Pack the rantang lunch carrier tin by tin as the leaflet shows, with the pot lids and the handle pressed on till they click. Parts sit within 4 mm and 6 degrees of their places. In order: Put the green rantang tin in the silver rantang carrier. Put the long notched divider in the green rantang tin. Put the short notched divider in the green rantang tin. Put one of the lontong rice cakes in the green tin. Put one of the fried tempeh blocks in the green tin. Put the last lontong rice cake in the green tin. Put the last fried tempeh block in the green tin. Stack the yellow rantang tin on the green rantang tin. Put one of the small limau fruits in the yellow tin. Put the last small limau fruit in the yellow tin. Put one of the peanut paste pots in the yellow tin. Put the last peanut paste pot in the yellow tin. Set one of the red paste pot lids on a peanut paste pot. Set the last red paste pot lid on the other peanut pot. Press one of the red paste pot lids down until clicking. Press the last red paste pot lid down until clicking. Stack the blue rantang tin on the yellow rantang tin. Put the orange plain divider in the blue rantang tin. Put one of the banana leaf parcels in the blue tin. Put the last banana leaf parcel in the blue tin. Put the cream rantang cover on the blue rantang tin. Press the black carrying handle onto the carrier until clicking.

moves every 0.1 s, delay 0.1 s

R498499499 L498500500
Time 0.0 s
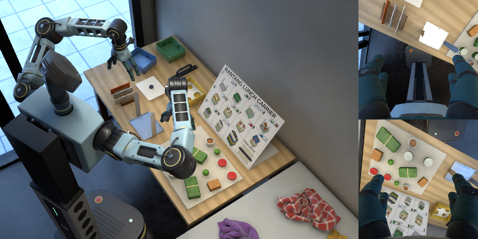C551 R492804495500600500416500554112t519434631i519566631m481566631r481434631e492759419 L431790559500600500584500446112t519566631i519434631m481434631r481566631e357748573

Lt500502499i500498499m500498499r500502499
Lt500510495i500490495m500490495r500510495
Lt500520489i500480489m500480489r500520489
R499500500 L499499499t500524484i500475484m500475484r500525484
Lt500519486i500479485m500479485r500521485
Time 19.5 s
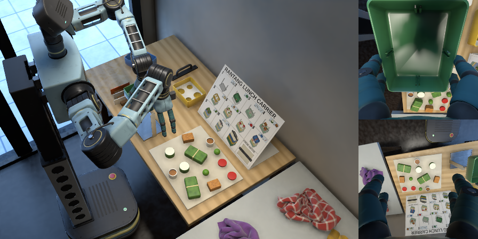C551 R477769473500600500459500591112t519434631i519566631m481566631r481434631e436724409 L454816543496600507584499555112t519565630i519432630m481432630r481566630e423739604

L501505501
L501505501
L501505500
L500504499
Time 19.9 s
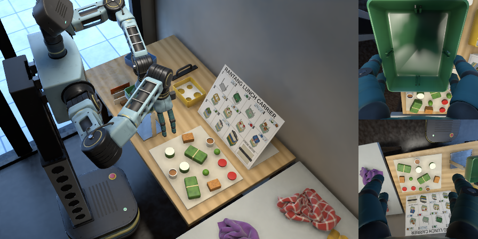C551 R477769473500600500459500591112t519434631i519566631m481566631r481434631e436724409 L455818543496600507584499555112t519565630i519432630m481432630r481566630e423740604

L500504498
L499504500498499499500
L498505501496499498500
L497505503495500497500
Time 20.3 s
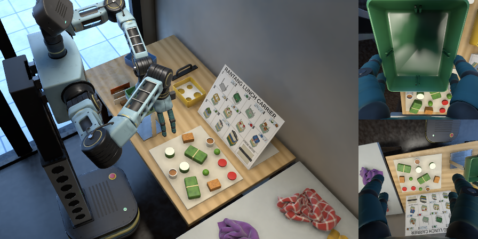C551 R477769473500600500459500591112t519434631i519566631m481566631r481434631e436724409 L455820543497600505583500555112t519565630i519432630m481432630r481566630e423741604

L496504504495500497500
hold
L498500501498500499500
hold
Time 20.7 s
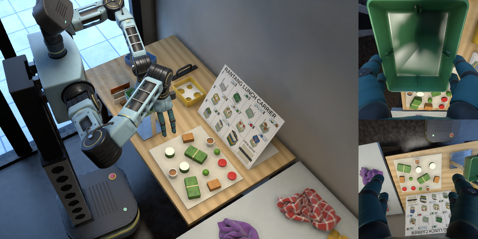C551 R477769473500600500459500591112t519434631i519566631m481566631r481434631e436724409 L455822543500600501583500555112t519565630i519432630m481432630r481566630e422742607

hold
L498499501
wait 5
L498499502
hold
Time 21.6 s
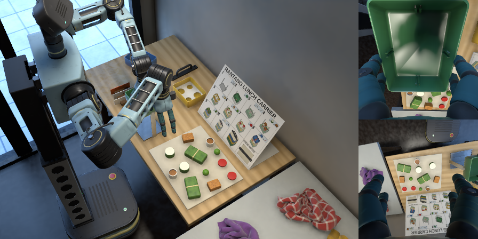C551 R477769473500600500459500591112t519434631i519566631m481566631r481434631e436724409 L455822543500600500584500555112t519565630i519432630m481432630r481566630e421742608

hold
hold
hold
L499512501
L499525501
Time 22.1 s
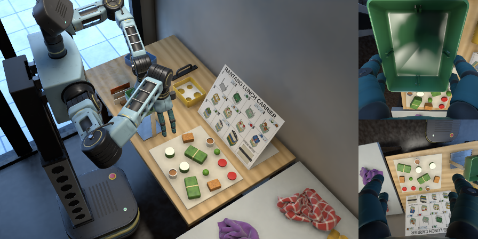C551 R477769473500600500459500591112t519434631i519566631m481566631r481434631e436724409 L455822544500600500584500555112t519565630i519432630m481432630r481566630e421743608

L498537501
L498540501
L498541500
L498540500
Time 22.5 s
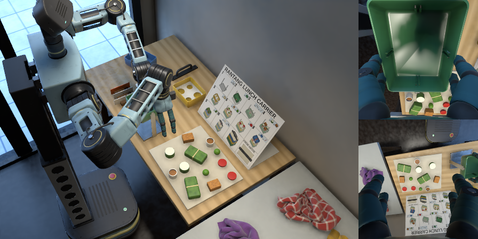C551 R477769473500600500459500591112t519434631i519566631m481566631r481434631e436724409 L455834544499600501584500555112t519565630i519432630m481432630r481566630e423750606

L498541500
L498541500500500499500
L498541501500500498500
L498539501500500497500
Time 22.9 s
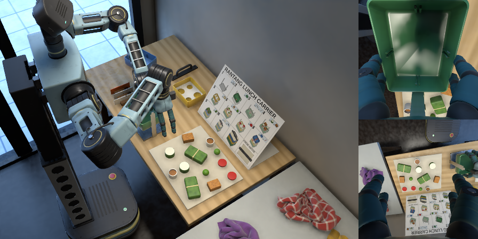C551 R477769473500600500459500591112t519434631i519566631m481566631r481434631e436724409 L455849544499600501584500555112t519565630i519432630m481432630r481566630e423758603

L498532501500500495500
L498524501501500494500e501509493
L498515500
L498510500
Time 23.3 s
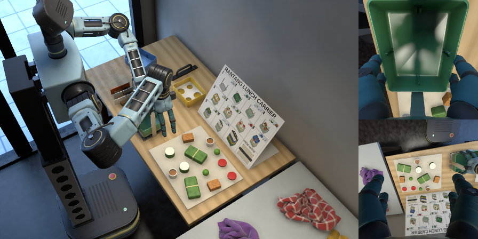C551 R477769473500600500459500591112t519434631i519566631m481566631r481434631e436724409 L455860544505600501583495555112t519565630i519432630m481432630r481566630e424763600

L498505500
L497503500501500501500
L495501499502500501500
L494500498
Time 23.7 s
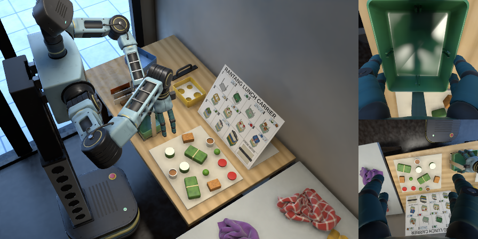C551 R477769473500600500459500591112t519434631i519566631m481566631r481434631e436724409 L454862544505600502583495555112t519565630i519432630m481432630r481566630e424764599

L495500498501500501500
L497501499499500502500t500484505i500524506m500524506r500479505
L500502501498500503500
L501502502497500504500
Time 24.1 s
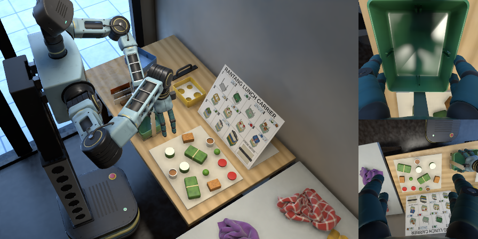C551 R477769473500600500459500591112t519434631i519566631m481566631r481434631e436724409 L454863543504600503584496555112t519566630i519433630m481433630r481566630e424764599

L502501502t500479505i500529506m500529506r500472506
L502500502t500476505i500534506m500534506r500468506
L502501502t500474505i500536506m500536506r500466505
L501501501500500500500t500475505
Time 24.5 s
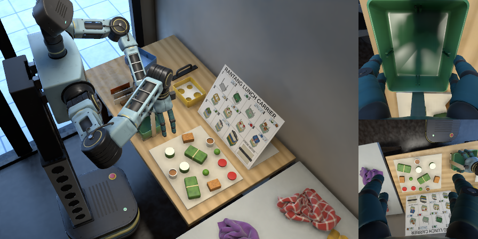C551 R477769473500600500459500591112t519434631i519566631m481566631r481434631e436724409 L455864544500600500584500555112t519565631i519433630m481433630r481565630e423765599

Lt500476505i500535506r500467505
Lt500477505i500534506m500534506r500469505
hold
Lt500478505i500532506m500533506r500470505
hold
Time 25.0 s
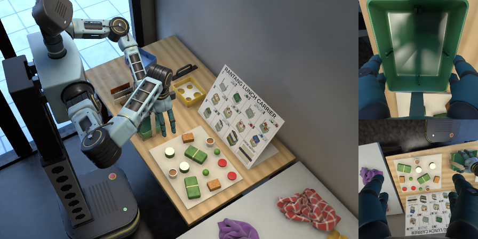C551 R477769473500600500459500591112t519434631i519566631m481566631r481434631e436724409 L455864544500600500584500555112t519565631i519432630m481432630r481565631e423766599

L499499500m500532506r500471505
hold
hold
Lm500533506
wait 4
Lt500480504i500531506m500531506r500473505
Lt500490503i500514505m500514505r500487504
Lt500501500i500499500m500499500r500501500
Lt500502500i500498500m500498500r500502500
Lt500504498i500496498m500497498r500504498
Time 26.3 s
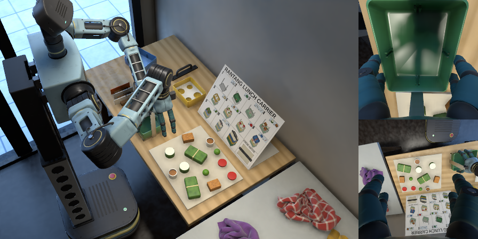C551 R477769473500600500459500591112t519434631i519566631m481566631r481434631e436724409 L455863544500600500584500555112t519567630i519430629m481430629r481568630e423766599

Lt500509495i500492495m500492495r500510495
Lt500509494i500493495r500509495
Lt500506497i500497498m500496498r500506497
Lt500501499r500502499
L499497501m500501501
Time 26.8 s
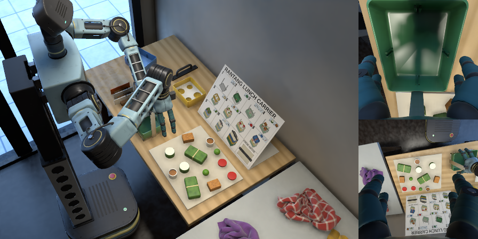C551 R477769473500600500459500591112t519434631i519566631m481566631r481434631e436724409 L455863544500600501584500555112t519576625i519424625m481423625r481576626e423766599

L499492501r500499500
L499484501i500501500m500501500
L499476501
L499477501
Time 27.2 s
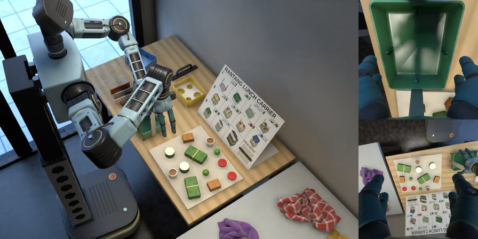C551 R477769473500600500459500591112t519434631i519566631m481566631r481434631e436724409 L455860544500600501584500555112t519575625i519425626m481425626r481575626e424763600

L499485501
hold
hold
L499499500
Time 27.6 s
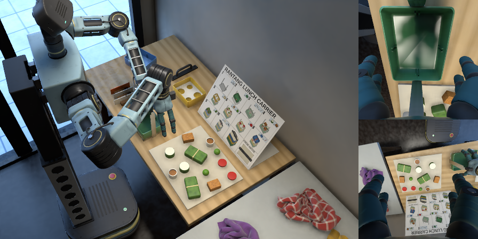C551 R477769473500600500459500591112t519434631i519566631m481566631r481434631e436724409 L455855544500600501584500555112t519575625i519425626m481425626r481575626e424761601

hold
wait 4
L495485499500508500500t500495504i500505504m500507504r500494504
L491470499500516500500t500490505i500510505m500512505r500489505
L483454503500525500500t500489505i500511505r500489505
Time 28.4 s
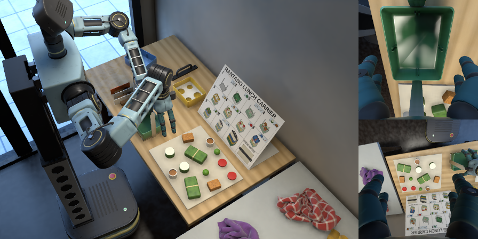C551 R477769473500600500459500591112t519434631i519566631m481566631r481434631e436724409 L454853544500600501586500551112t519573627i519427627m481427627r481573627e424758602

L476447509500530500500t500488503i500512503m500510503r500489503
L470444516500534500500t500487501i500510501m500513501r500487501
L466446521500535500500t500487500i500513500m500514500r500487500
L465451528500535501500t500489500i500512500m500513500r500488500
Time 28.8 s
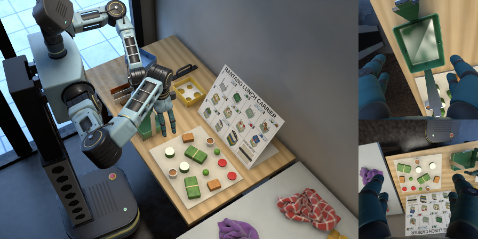C551 R477769473500600500459500591112t519434631i519566631m481566631r481434631e436724409 L447835547501600500598499518100t519557631i519440631m481441631r481558631e419745612

L465458534501535501500t500488500i500512500m500512500r500489500e468468536
L466469541501536501500t500488500i500512500m500513500r500488500e462473537
L466481547501536501500t500488500i500512500m500513500r500488500
L466493552501536502500t500488500i500512500m500512500r500488500
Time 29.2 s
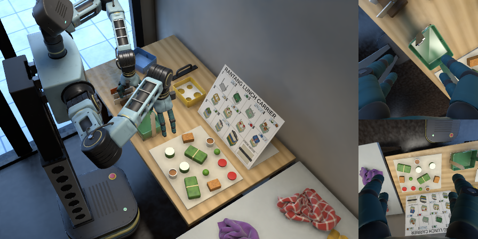C551 R477769473500600500459500591112t519434631i519566631m481566631r481434631e436724409 L436822558502600500597498477072t519542631i519454631m481456631r481545631e406736625

L466503555501535502500t500488500i500512500m500512500r500488500
L468516553501534501500t500488500i500512500m500512500r500488500
L471528549500532501500t500488500i500512500m500512500r500488500e446524530
L477543539500528501500t500488500i500512500m500512500r500488500e457540522
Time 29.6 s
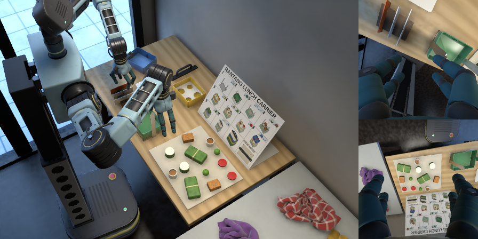C551 R477769473500600500459500591112t519434631i519566631m481566631r481434631e436724409 L425824576501600500580499440044t519528631i519468631m481470631r481531631e387738638

Re501499501 L483554531501523501500t500494500i500512500m500512500r500488500e469547514
L489562523501519500500t500494500i500510500m500505500r500494500e482547506
L492563517501516500500t500497500i500505500m500505500r500494500e490541502
L493559512501514499500t500497499i500503499m500504499r500496499e496536498
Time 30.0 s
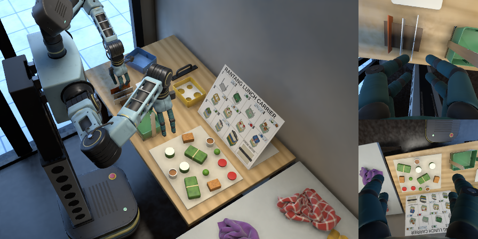C551 R477769473500600500459500591112t519434631i519566631m481566631r481434631e436724409 L420842586500600499560499420022t519519631i519480631m481481631r481520631e379754641

L494550509501511499500t500490496i500514494m500516494r500484494e499530496
L495532506500507499500t500499500i500502500m500501500r500499500e496520498
L497516503t500502501
L498505501500501499500
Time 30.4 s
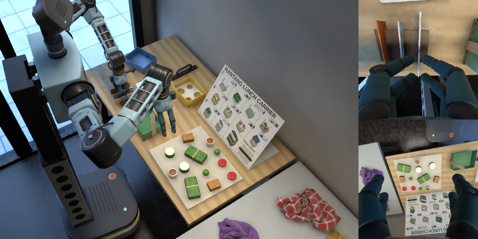C551 R477769473500600500459500591112t519434631i519566631m481566631r481434631e436724409 L419857589500600500550500414009t519513630i519487629m481488629r481512629e379762640

L499501500r500503501
hold
hold
hold
L500507499
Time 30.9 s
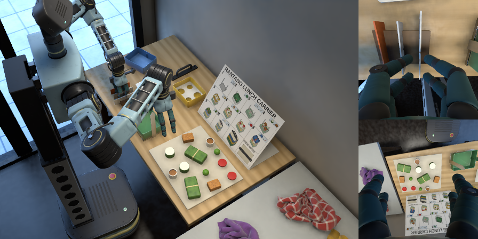C551 R477769473500600500459500591112t519434631i519566631m481566631r481434631e436724409 L418858589501600500550500413017t519517631i519484631m481483631r481517631e378762640

L500514498
L500519498
L499520499
L499517499
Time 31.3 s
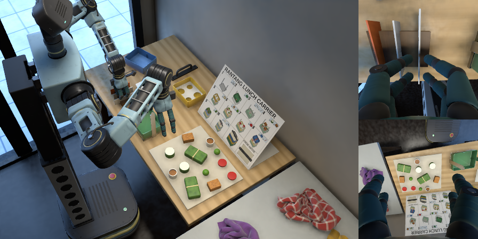C551 R477769473500600500459500591112t519434631i519566631m481566631r481434631e436724409 L419864589500600500550500413017t519517631i519483631m481483631r481517631e381765639

L499514499
L499508500
hold
hold
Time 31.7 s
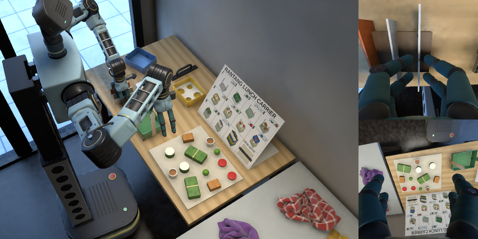C551 R477769473500600500459500591112t519434631i519566631m481566631r481434631e436724409 L419867589501600500550500413017t519517631i519483631m481483631r481517631e382767638

hold
Lt500495500i500505500m500504500r500495500
hold
Lt500495500m500505500
Lt500495500i500505500m500505500r500495500
Lt500495500i500505500m500504500r500495500
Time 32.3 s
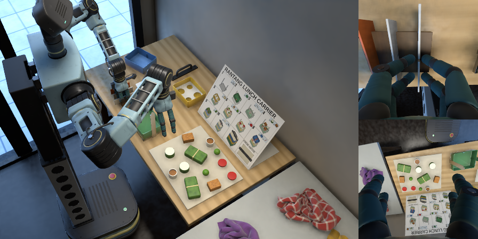C551 R477769473500600500459500591112t519434631i519566631m481566631r481434631e436724409 L419867589501600500550500413008t519512631i519488631m481487631r481512631e382767638

Lt500495500i500505500m500505500r500495500
Lt500495500i500505500m500505500r500495500
Lt500499500i500501500r500499500
Lt500495498i500507497m500506498r500493497
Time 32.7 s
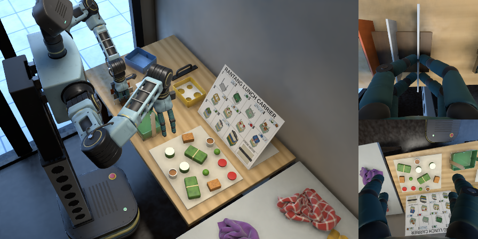C551 R477769473500600500459500591112t519434631i519566631m481566631r481434631e436724409 L419867589501600500550500413000t519508632i519492632m481492632r481508632e382767638

Lt500486492i500521488m500520489r500479488
Lt500477486i500533478m500531478r500468478
Lt500475484i500535474m500534474r500465474
L498494500
L498482500t500477485
L500467499500501500500
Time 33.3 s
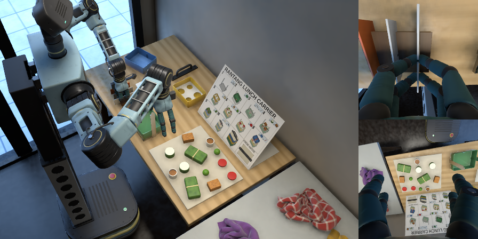C551 R477769473500600500459500591112t519434631i519566631m481566631r481434631e436724409 L419866589501600500550500413000t519506630i519494631m481494630r481506630e381766639

L502453496500503500500
L505443491500507500500e497473506
L508438484500512501500
L512436479500517501500
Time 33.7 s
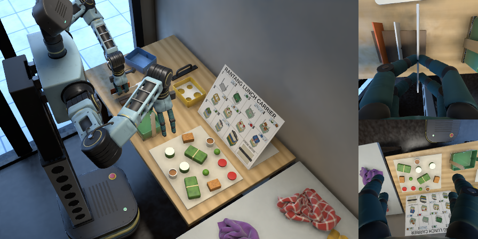C551 R477769473500600500459500591112t519434631i519566631m481566631r481434631e436724409 L420850587501600500546499411000t519506630i519493631m481494630r481506630e379758641

L514437474500521501500
L516439471500525501500
L517441467500527500500
L517449463500530500500
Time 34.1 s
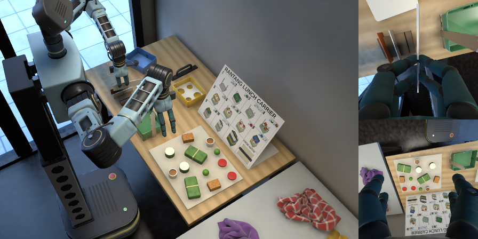C551 R477769473500600500459500591112t519434631i519566631m481566631r481434631e436724409 L425829579501600500522500403000t519506630i519493631m481494630r481506630e386749639

L517460459500531500500e542478479
L518477457500532501500
L519495456500532501500
L519512457500533500500
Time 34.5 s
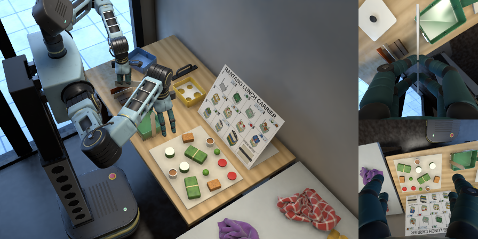C551 R477769473500600500459500591112t519434631i519566631m481566631r481434631e436724409 L431817565500600500486500401000t519506630i519493631m481494630r481506630e402744631

L519525460499533500500
L519536466499533500500
L520545474499532499500
L520550484499531499500
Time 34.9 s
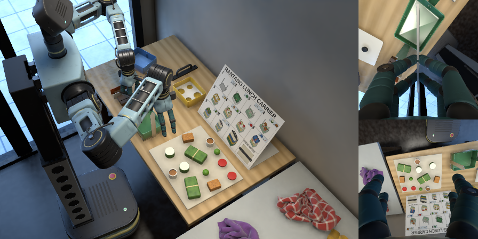C551 R477769473500600500459500591112t519434631i519566631m481566631r481434631e436724409 L439826552499600501450500414000t519505630i519493631m481494630r481506630e414750619

L521550495499529499500
L519545504499526499500t499478486i500535473
L517537509499522498500
L512532510497516497500
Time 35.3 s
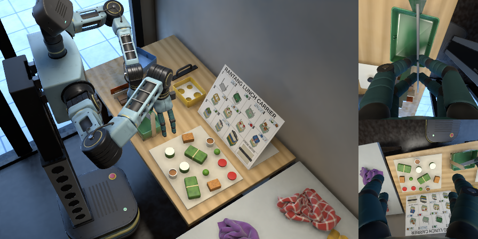C551 R477769473500600500459500591112t519434631i519566631m481566631r481434631e436724409 L446842550499600500424499435000t519506630i519494631m481494630r481506630e417758613

L506530508495510495500
L502525505494505495500
L499515503
hold
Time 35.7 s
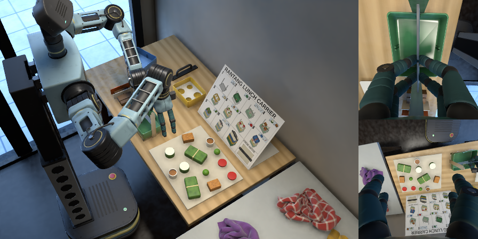C551 R477769473500600500459500591112t519434631i519566631m481566631r481434631e436724409 L449852552503600495417500445000t519506630i519494631m481494630r481506630e415762615

hold
hold
L499500500
L498502501
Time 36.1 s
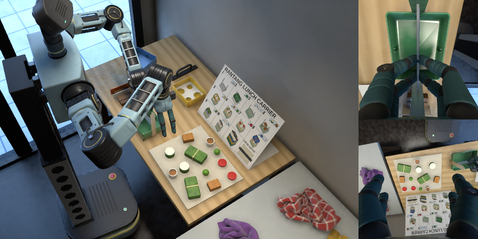C551 R477769473500600500459500591112t519434631i519566631m481566631r481434631e436724409 L449853552503600494417500445000t519506630i519494631m481494630r481506630e415762615

L498504501
L498506501
L498506502
L498506502
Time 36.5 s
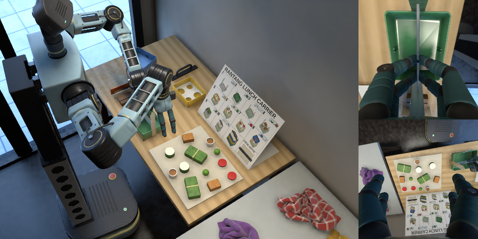C551 R477769473500600500459500591112t519434631i519566631m481566631r481434631e436724409 L448854552504600494417500445000t519506630i519494631m481494630r481506630e415763615

L498506502
L498506500501500501500t500478487m500534474
L499506499502500502500
L499506498504500502500
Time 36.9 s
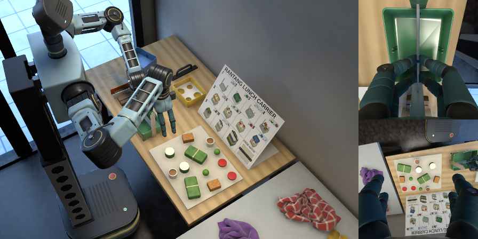C551 R477769473500600500459500591112t519434631i519566631m481566631r481434631e436724409 L448856552503600495417500445000t519506630i519494631m481494630r481506630e415764614

L500505498504500502500
L500505499503500502500
L500506500502500501500
L499506500
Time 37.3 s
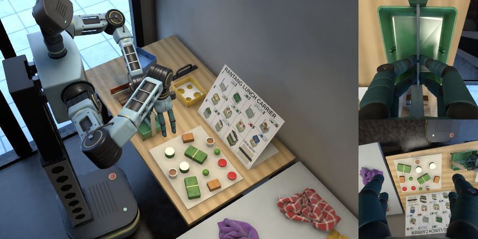C551 R477769473500600500459500591112t519434631i519566631m481566631r481434631e436724409 L449858552500600499417499445000t519506630i519494631m481494630r481506630e417766611

L499507500
L498508501
L499500501
L499499501
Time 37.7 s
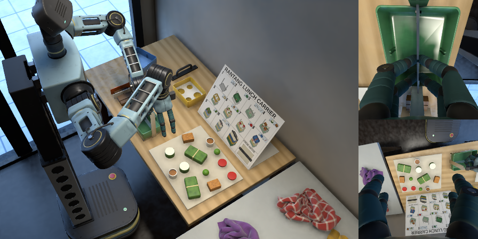C551 R477769473500600500459500591112t519434631i519566631m481566631r481434631e436724409 L449859552500600500417500444000t519506630i519493631m481494630r481506630e418766610

hold
hold
hold
hold
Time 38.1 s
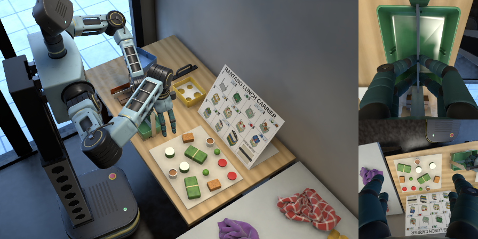C551 R477769473500600500459500591112t519434631i519566631m481566631r481434631e436724409 L449859552500600500417500445000t519506630i519494631m481494630r481506630e418766610

L498495500
L498490500
L498485500
L499485501499500499500
